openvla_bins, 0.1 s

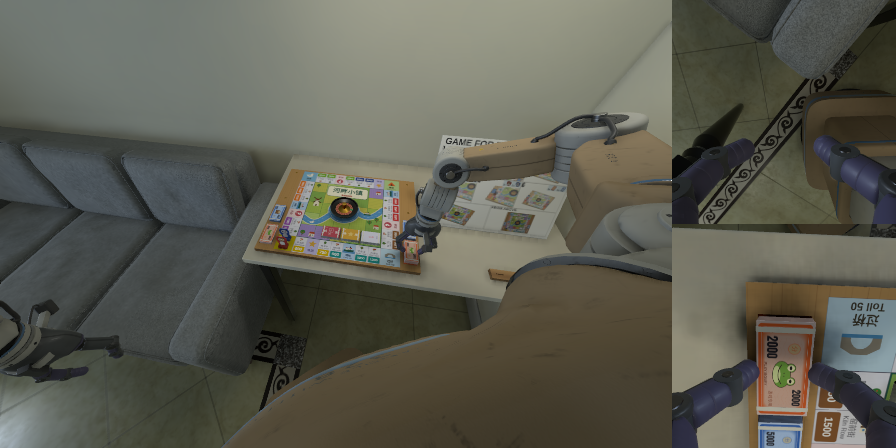R 238 81 702, 0 63 78, -99 -13 10, 35, tips 0 -26 146, 0 25 146. L -484 280 455, 0 63 77, 87 -39 31, 43, tips 0 30 146, 0 -30 147. Base. Camera 637, 0 -63 -78

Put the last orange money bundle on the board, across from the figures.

128 129 130 128 128 128 41 128 128 128 128 128 128 128 128 128 128 128 128 88 128 128 128 128 128 128 128 128 128
